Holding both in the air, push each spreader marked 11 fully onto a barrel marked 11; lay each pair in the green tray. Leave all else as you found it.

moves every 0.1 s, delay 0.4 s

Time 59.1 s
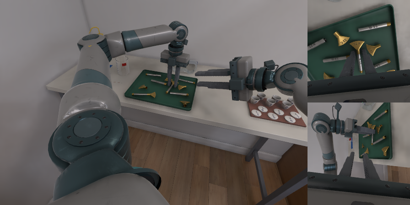C541 R538575376432538563527593474030e604567252 L521612420500600500589500454024e442552388

L507495505500477500500
L507496505500476500500
L508496504500476500500
L508496505500476500500
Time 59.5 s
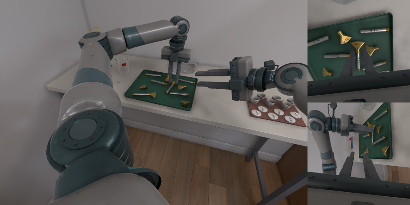C541 R538575376432538563527593474030e604567252 L523608421500600500595500469024e445551389

L508496505500477500500
L507496505500477500500
L507496505501477500500
L507496505501476500500
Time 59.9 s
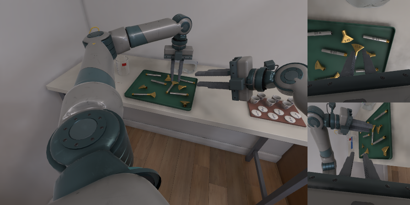C541 R538575376432538563527593474030e604567252 L525607423500600500600500497024e448550390

L508496505501476500500
L508496505500476500500
L508496505500476500500
L508496505500476500500
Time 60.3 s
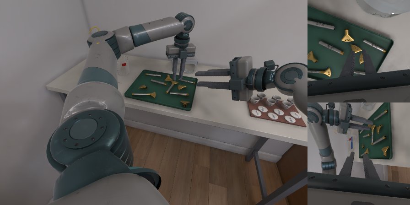C541 R538575376432538563527593474030e604567252 L528606426500600500597500525024e452550390

L508496505501476500500e514496502
L508496505501477500500
L507496505501477500500
L507496505500477500500
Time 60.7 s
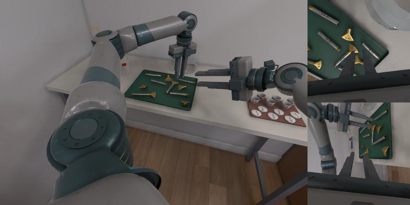C541 R538575376432538563527593474030e604567252 L531605428500600500586500551024e455550391

L508496505500477500500
L507496505500478500500
L506497504501481500500
L504497502501485500500
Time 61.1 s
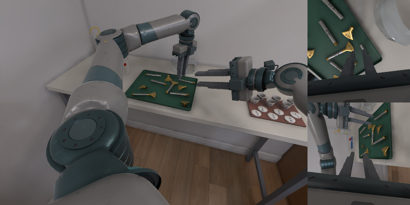C541 R538575376432538563527593474030e604567252 L533605430499600500568500573024e459549391

L503498501501490500500
hold
L500498499500498500500
hold
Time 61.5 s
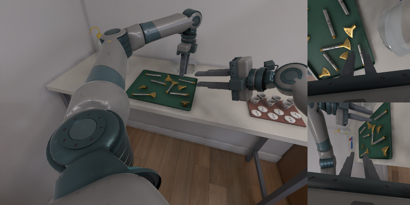C541 R538576376432538563527593474030e604567252 L536604432499600500548500588024e462549392

hold
hold
L500505499
L500511498
